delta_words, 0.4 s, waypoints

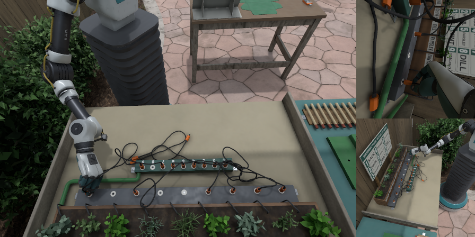R -367 686 160, -42 57 -71, 84 -5 -54, 0, tips 15 41 125, 16 62 125, 6 44 74, -10 40 66, -21 39 59. Base. Camera 758, -4 83 56, 100 4 0

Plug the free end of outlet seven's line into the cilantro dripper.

R left 2 down 4 away 1t501506498i501495499m500500495r500500496l501500497 B500500500
